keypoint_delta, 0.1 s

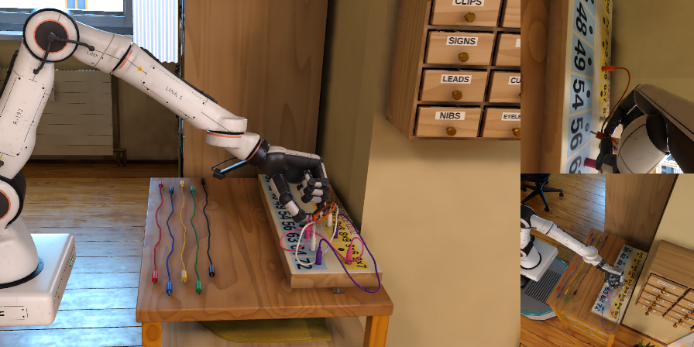R 158 596 1304, 50 70 -52, 72 0 69, 0, tips 24 53 154, 26 79 157, 9 64 89, -14 61 79, -31 60 72. Base. Camera 1438, 2 35 94, 100 -5 0

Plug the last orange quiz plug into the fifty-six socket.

R499503500501501501501501501t501506497i501495497m500499500r500500500l501500500 B500500500
